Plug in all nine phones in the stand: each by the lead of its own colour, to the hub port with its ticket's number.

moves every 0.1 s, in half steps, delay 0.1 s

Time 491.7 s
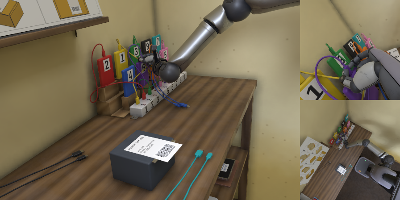C522 R485564516414501550550493586001t518530591i515549593m506538553r492536547e566520478

R498502496t500521486i505480485m500499501
R498498496t498511493i502489493m500499504r500499503
R498496496t497499499i500502498m500499507r500498507
R500496496t496493501i499506499m500500505r500499506
R510496493t496492501i499507499m500501504r500499505
R523492487t497493500i499506500m500500502r500500504
R537484480t499496499i500502500m500499503
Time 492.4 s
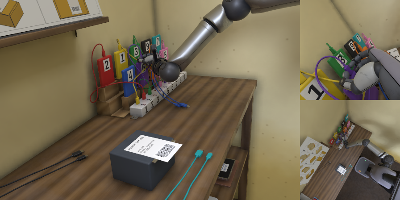C522 R485564516413502550550493586008t515525591i515554591m506537559r492534554e566519478

R549476475r500500501
R562470467t501501500i500499500e536464540
R572466462e542462542
R580466456e544464540
R582466456t500501500e540468534
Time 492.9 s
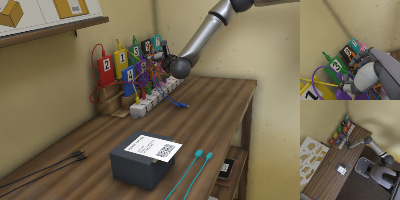C522 R495560511413502550550493586011t514522591i514556591m506536562r492534556e572513485

R578476458e537478528
R568486462
R545494474
R525496485
hold
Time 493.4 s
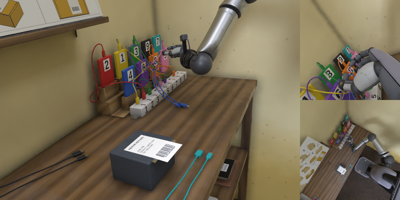C522 R510556503413502550550494586010t514523591i514556591m506536562r492534556e579508491

hold
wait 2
Rt500498503i499503505
Rt500489511i498513512
Rt499478514i498525513
Rt501472509i500525507
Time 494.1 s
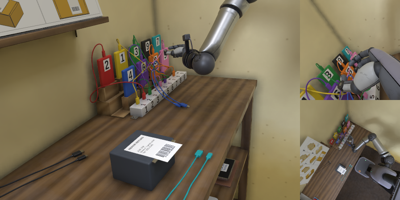C522 R511555503414502550550493586016t514520595i513561598m506536562r492534556e580508491

Rt500478502i501519500
Rt499488499
Rt498494499
hold
R498500498498500498500t499507501i499496501
R490508497493500488500t500516501i500488502
